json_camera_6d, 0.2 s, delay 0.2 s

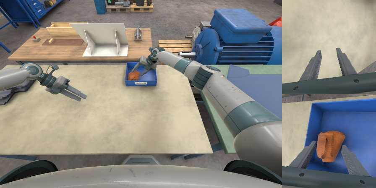R -28 -176 906, -55 32 78, 84 27 48, 76. L -371 24 687, 53 49 69, 85 -30 -43, 44. Base. Head 0 54. Camera 704, 0 -58 -81
{"right": {"position": [-0.028, -0.176, 0.906], "rotation": [0.053, -0.910, 0.411, 0.836, 0.265, 0.480], "gripper": 0.076}, "left": {"position": [-0.371, 0.024, 0.687], "rotation": [0.004, -0.815, 0.579, 0.849, -0.303, -0.432], "gripper": 0.044}, "base": [0.000, 0.000, 0.000], "head": [-0.001, 0.948]}

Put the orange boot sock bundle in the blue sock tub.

{"right": {"position": [-0.012, -0.194, 0.868], "rotation": [0.037, -0.904, 0.425, 0.914, 0.202, 0.350], "gripper": 0.076}, "left": {"position": [-0.371, 0.024, 0.687], "rotation": [0.004, -0.815, 0.579, 0.849, -0.303, -0.432], "gripper": 0.044}, "base": [0.000, 0.000, 0.000], "head": [-0.002, 0.948]}
